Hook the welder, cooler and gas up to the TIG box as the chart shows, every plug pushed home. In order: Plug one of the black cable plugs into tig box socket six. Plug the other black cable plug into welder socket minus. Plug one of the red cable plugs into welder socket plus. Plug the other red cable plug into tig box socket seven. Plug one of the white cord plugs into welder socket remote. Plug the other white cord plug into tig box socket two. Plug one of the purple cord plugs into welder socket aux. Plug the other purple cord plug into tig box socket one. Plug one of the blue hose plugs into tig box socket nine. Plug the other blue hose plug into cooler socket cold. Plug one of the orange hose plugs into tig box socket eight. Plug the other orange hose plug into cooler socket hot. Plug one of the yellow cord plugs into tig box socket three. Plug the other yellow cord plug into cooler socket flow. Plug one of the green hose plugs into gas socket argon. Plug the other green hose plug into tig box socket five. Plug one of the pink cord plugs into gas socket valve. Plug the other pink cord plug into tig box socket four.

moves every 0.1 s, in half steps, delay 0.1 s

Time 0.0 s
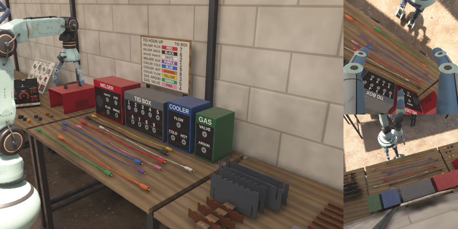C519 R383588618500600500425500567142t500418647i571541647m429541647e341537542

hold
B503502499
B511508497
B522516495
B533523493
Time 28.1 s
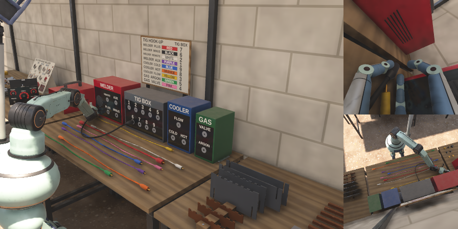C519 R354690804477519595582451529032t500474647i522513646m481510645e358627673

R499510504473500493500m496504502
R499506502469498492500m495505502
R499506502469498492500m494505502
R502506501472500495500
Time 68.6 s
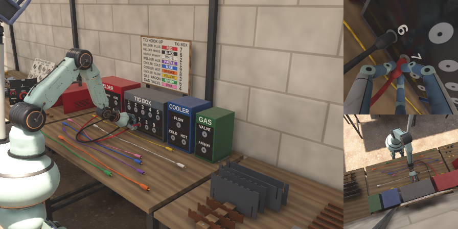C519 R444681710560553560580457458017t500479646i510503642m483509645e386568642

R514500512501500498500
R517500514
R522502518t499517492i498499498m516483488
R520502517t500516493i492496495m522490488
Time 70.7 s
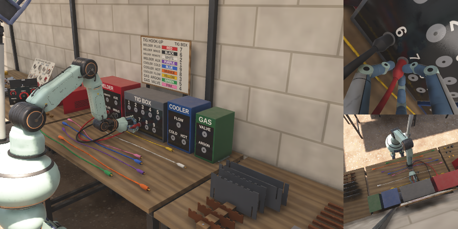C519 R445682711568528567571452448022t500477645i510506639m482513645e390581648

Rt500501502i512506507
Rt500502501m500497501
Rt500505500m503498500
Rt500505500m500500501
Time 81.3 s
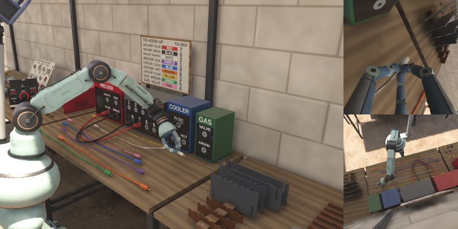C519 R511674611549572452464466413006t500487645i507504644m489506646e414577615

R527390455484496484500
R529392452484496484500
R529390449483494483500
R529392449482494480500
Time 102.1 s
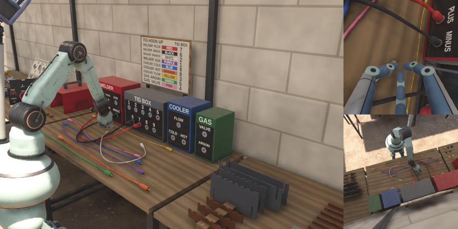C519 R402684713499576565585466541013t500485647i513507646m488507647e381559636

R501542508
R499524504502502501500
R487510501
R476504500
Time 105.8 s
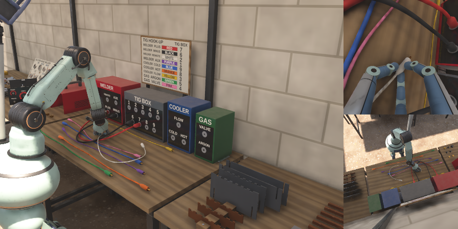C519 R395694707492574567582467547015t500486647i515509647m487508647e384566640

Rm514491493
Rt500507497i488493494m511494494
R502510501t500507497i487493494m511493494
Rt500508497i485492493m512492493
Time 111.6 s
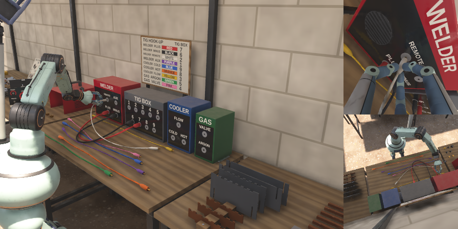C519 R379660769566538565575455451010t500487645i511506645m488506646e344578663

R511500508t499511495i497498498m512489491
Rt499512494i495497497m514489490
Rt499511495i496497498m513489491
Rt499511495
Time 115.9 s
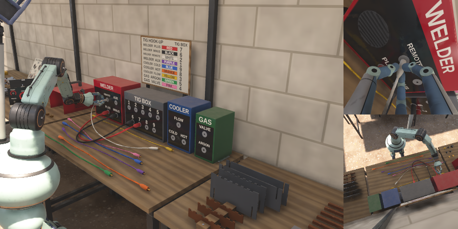C519 R382660771569528567570452448009t500488646i510506645m488508646e344583665

R507502507t500526483i471483476m531479474
R512502511t500529480i468482471m534477469
R518502515t500531477i466480466m537476464
R519502518t500533476i465479465m538476462
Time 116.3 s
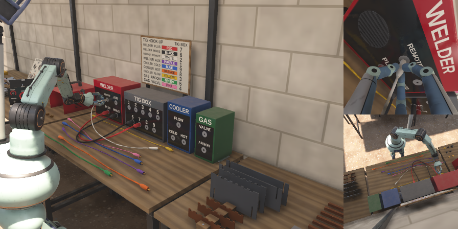C519 R382660771569528567571452448009t500488646i509506645m488508646e344584666

R519502518i465479465m539477462
R522504518
R522506518
hold
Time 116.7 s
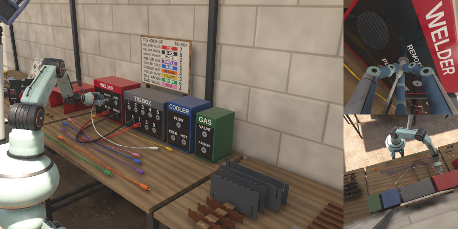C519 R382660772569528567570452448009t500488646i509506644m488508645e345584666

hold
hold
hold
R508504506
R502500501t500525483i471483475m532481474
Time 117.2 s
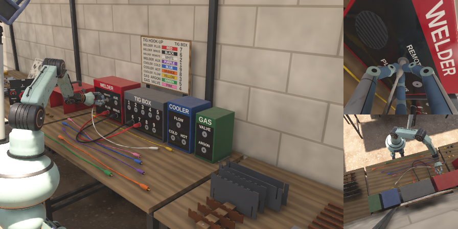C519 R383660772569528567570452448009t500488645i509506644m488508645e345585666

R500500500t500509495i489493493m512492493
Rt500499500i500501500m499500500
Rt500497500i502502500m497501500
R502500501t500496500i504502500m496502500
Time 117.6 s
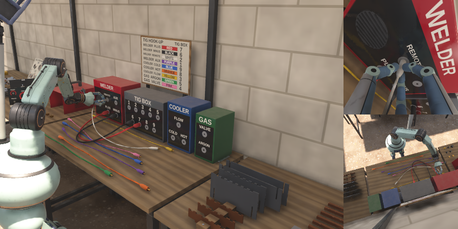C519 R382660772569528567570452448012t500486646i511507645m487509646e345584666

Rt500490500i509505500m492504500
Ri511505501m492503500
Ri507504502m496502501
Ri503501501
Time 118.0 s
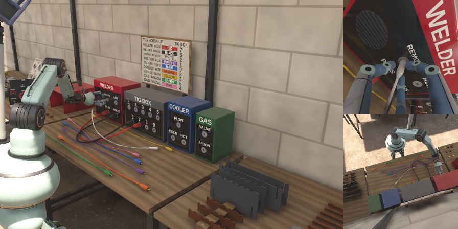C519 R383660772569528567570452448030t500477646i519511646m479512646e345584666

R498500499
R496498495t500500501m500499500
R483490483
R469482464
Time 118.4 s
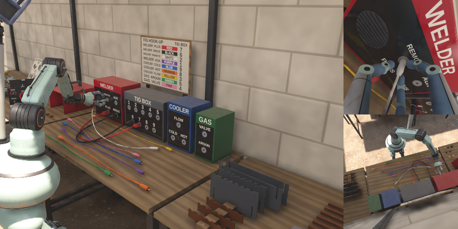C519 R382660771569528567570452448032t500476646i521512646m479512647e344583666

R463474435499504502500
R475472411497510505500
R509486404493518507500
R548502404491524509500t500502500m501500500
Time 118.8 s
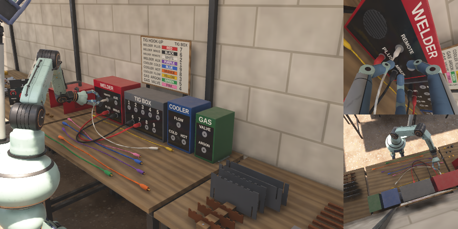C519 R376655756571531563569453446032t500476647i521512646m479512647e341572659

R567514408492526511500t500506498i494497498m506497498
R573516410492526511500t500501500i499500500m501500500
R576516409492526511500
R578516411491526513500i501501501
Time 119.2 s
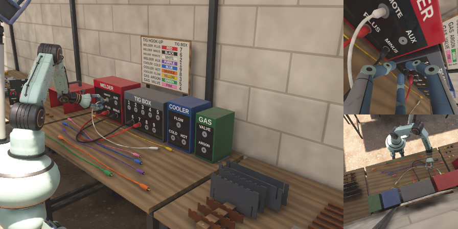C519 R390658735578540548562455436026t500479646i518511646m482511646e346564653

R577518412492526514500t500499500i501500501
R574518413494526513500
R574518413494526513500
R575518411494526513500
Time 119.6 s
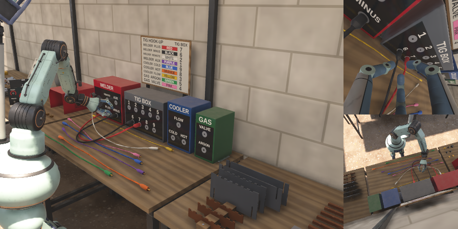C519 R407662715581550531554457428029t500477647i520511647m480511647e354559647

R574516413495526514500
R574516413498526513500
R574516413498526513500
R573516414498524513500
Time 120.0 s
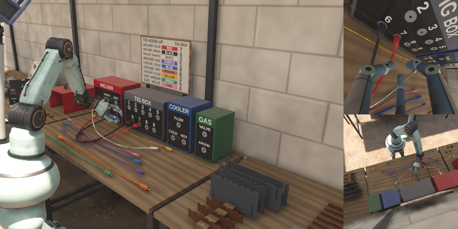C519 R424666695579559514544460419029t500477647i520511647m480512647e363555641

R573518414498524513500
R574518413498524513500
R576518414500524514500
R574522415500524514500
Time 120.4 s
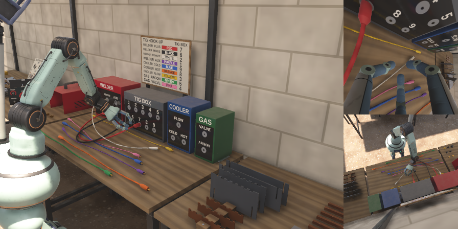C519 R440670676574567500533463413029t500477647i520511647m480512647e372554635

R577530419499522512500
R576538431500520510500
R557540454500512507500
R535532478500506503500
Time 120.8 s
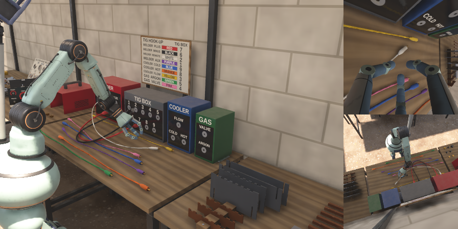C519 R457677659567574489522466408029t500477647i520511647m480512647e383556631

R515518493
hold
R500500500
hold
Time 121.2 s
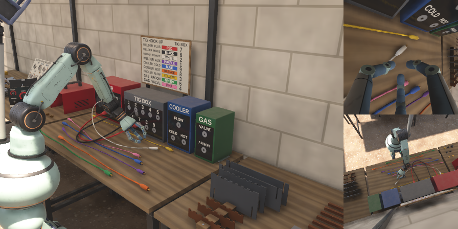C519 R460681657566574488521467408029t500477647i520511647m480512647e388560631

hold
hold
R515504503
R534512507500498500500
R549524507
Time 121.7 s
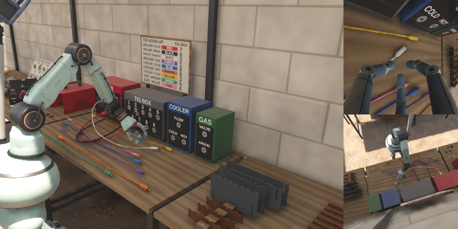C519 R462682657566574488521467408029t500477647i520511647m480512647e388560631

R553532505
R541538504500498500500
R526542501
R513534499
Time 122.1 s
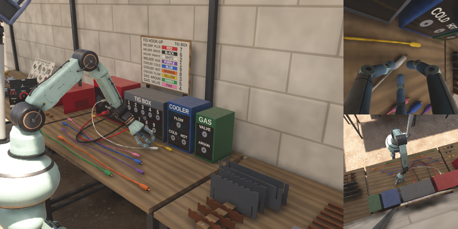C519 R472689658566574488522466408029t500477647i520511647m480512647e395568633

R504524501
R500512500
hold
hold
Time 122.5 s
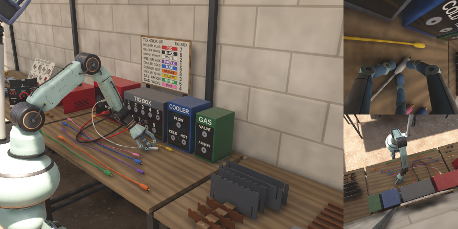C519 R473693659566574489522466408028t500479646i520511647m480512647e398572635

Rt500498501
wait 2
R500510497t500510501i489494500m510494500
R500514497
R501514496t500503500i496498499m503498499
Rt500502498i493496495m506495496
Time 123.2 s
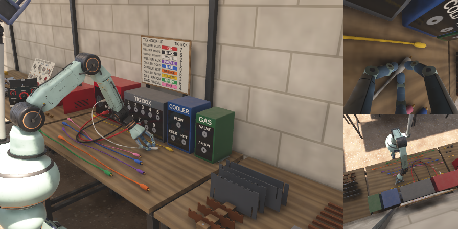C519 R473694659566574489522467408014t500487646i514508647m487509647e398573635

R502510497t500502498i492496495m506494496
R500510497
Ri492496497m506495498
R500508497
R500500497
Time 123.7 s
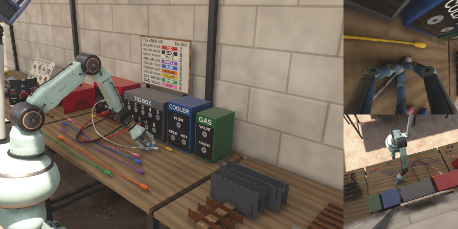C519 R473694658567574489522466408012t500488645i513507646m488508646e398573635

R498486499
R493468500
R486454502t500504498i498499499
R482448502t500505498m506495496
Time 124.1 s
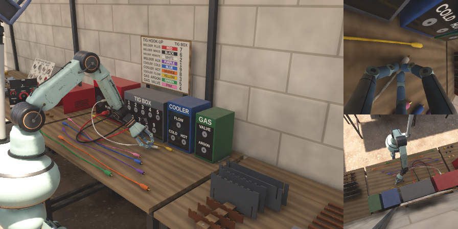C519 R472689658566574489522466408008t500487646i508505644m488508646e397570634

R484448501i501500501
R492468501t500506498i499499500m507493496
Rt500507497i498498499m507492495
Rt500508496i496498498m508491495
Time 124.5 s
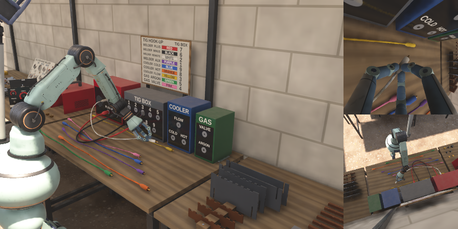C519 R469681659566574489522467408008t500487646i509505645m489508646e392563631

hold
hold
R490476503500498500500
R479450509500494500500t500508496i498498499m507490494
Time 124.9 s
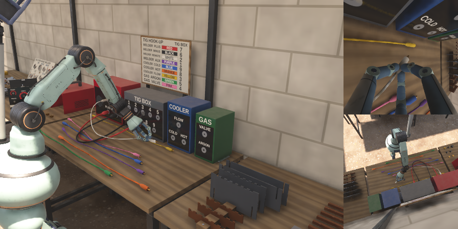C519 R469680659566574489522466409007t500488646i508504645m489508646e392563631

R455432525500482497500
R436424543499470494500
R425430555500462493500
R419444563500454493500t500510495i497498498m508488493
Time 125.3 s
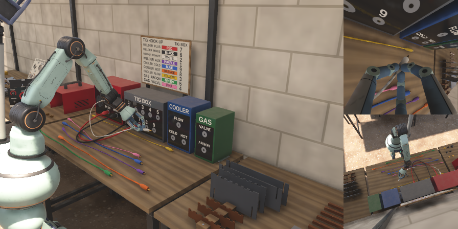C519 R458665666570572500536465414007t500488646i508504645m489507646e382552626

R417456566501452491500t499511494i496497498m510487492
R416460568501450491500t499512494i495496497m511486491
R416464568503450492500
R417470569506452492500t499513493i496497498
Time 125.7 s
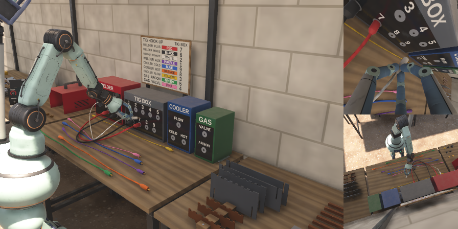C519 R439655682569567527563462432006t500488646i507503644m489507646e370544621

R425486575506452492500t499513493
R442504582506454495500
R490526586504468498500
R536538581503484500500t499513493i498498499
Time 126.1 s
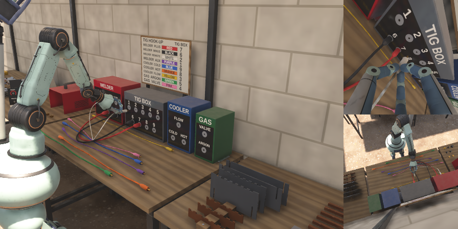C519 R424653699560562551580460455006t500488646i507503644m489506646e365542620

R547532562
R535516537
R520506517t499513493m512485490
Rt499511494i499499500m510488492
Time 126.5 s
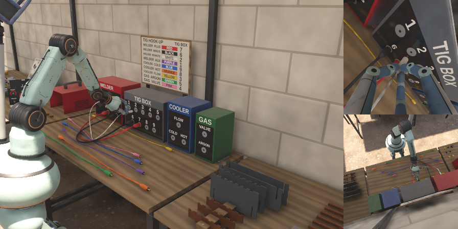C519 R432658711558561554582460458006t500488645i507503645m489507646e372550630

R503500500500498500500t499509495i501500500m508490494
Rt499510495
R500500500t499510495
Rt499510495
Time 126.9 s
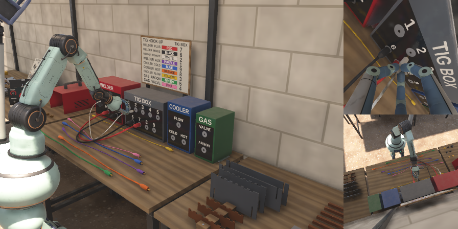C519 R433658711557561555582460459006t500488646i508503645m489507646e372550630

hold
hold
R504494508500498500500
R507490515500496500500
R508494513
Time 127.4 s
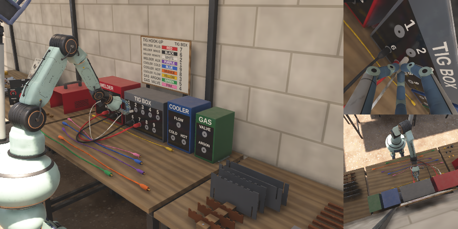C519 R433658712557561555582460460007t500488646i508504645m489507646e373550630

R505502506
R505504503
R508502503
hold
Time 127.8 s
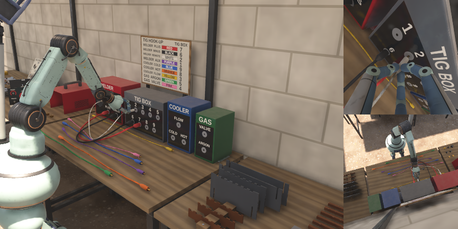C519 R435657713556561555583460460007t500488646i508504645m489507646e373551631

hold
R500500500
hold
hold
R502502504502502497500
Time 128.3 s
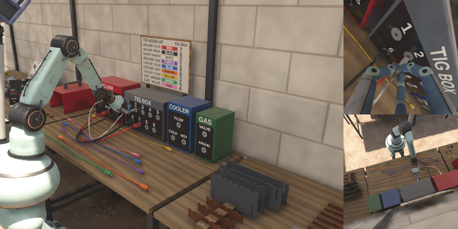C519 R435658714556561556583460460007t500488646i508503645m489507646e374551631

R504504505503504495500
R509504509t499510495i499500500m509489493
R512502511t499512494i498499500m510488492
Rt499512494i497499499m512487491
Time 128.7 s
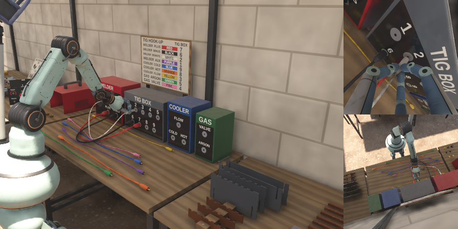C519 R436658714558559555581459459007t500488645i508504645m489507646e374552632

Rt499512494i496498499m512486491
R504500505t499512494i497499499
Rt499512494
hold
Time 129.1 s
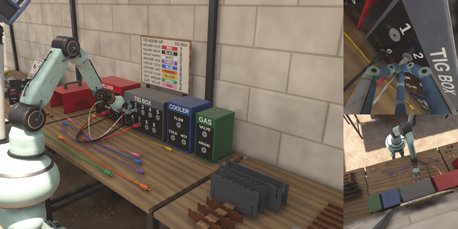C519 R436658715558559555581459459006t500488646i508503645m489506646e374552632

hold
R502500501t499506497i499499500m506493496
R500500500t500501500i499500500m501500500
R498502499t500498500i502501500m498501500
R500502500501500498500t500496500i504502500m496502500
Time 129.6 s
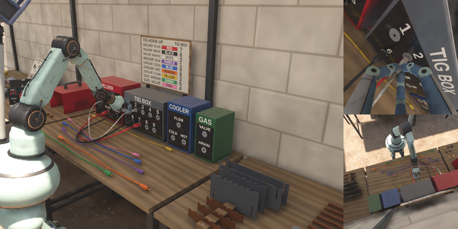C519 R436658715558559555581459458008t500487646i508503645m488507646e374552632

R502504501509500491500t500494500i508505501m495502500
R502506501517500483500t500494500m495502500
R500508503522498479500t500497500i506504501m498501500
R500508503522498479500
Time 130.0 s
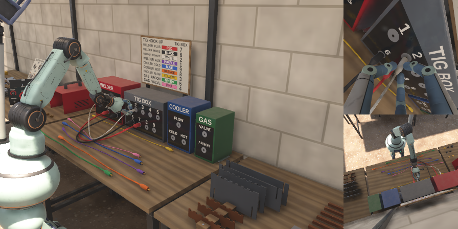C519 R437659715563549560577456455021t500481646i515507646m483510646e375554634

R502508504522500479500i502502500
R502508504521500481500
R500506503514498488500
hold
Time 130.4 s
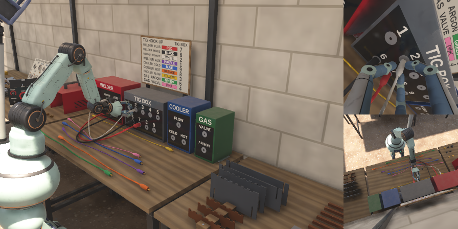C519 R437660716568530566571452448023t500480646i517510646m483510646e378561641

hold
Rt500503500i497498500m504498500
hold
Rt500503500i496498500
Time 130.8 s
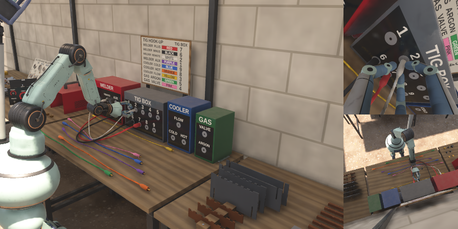C519 R437660716568529567571452448021t500482646i516509646m484509647e379563641

Rt500503501i496498501m499501500
Rt500503501
Rt500504500i496498500
Rt500505500i495497500
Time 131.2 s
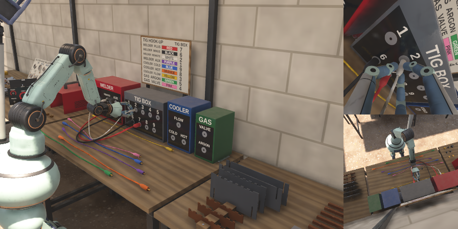C519 R437660716568529567571452448016t500485647i512507647m484509647e379563641

Rt500501500i495497500
Rt500505498i493496496m507495497
Rt500517490i480488484m523487486
Rt500527482i469482471m534480474
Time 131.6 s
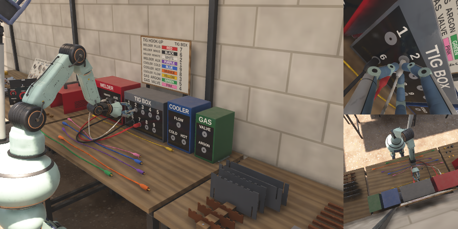C519 R437660716568528567571452448012t500487647i509505647m484509647e378563641

Rt500527481i469482471m534480472
hold
Rt500529479i467481467m536478467
Rt500531477i464479463m539476463
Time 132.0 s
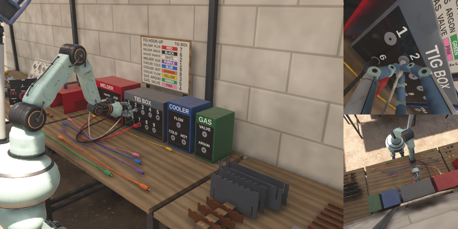C519 R437660716569528567571452448008t500489645i508505645m486509646e379563641

hold
R500502500m538476463
R503502502
R507502507
R512504511
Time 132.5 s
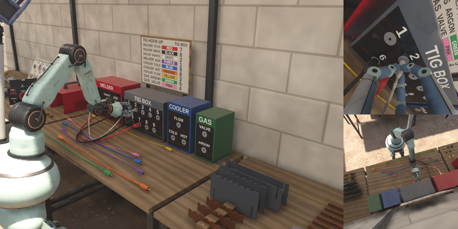C519 R438660716569528567571452448008t500489645i507504645m485509646e379563642

R516506516
R517504517i465480464
R519504518t500531477i465479463m539478464
R519506518
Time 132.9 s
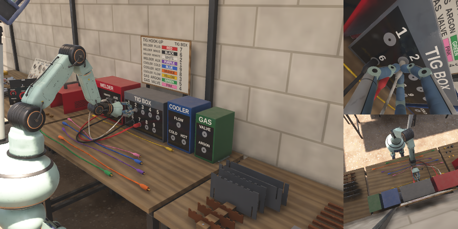C519 R438660717568528567571452448008t500490645i506505644m484508646e379563642

R519508518
hold
hold
hold
R510504510t500517490i480487484m524487485
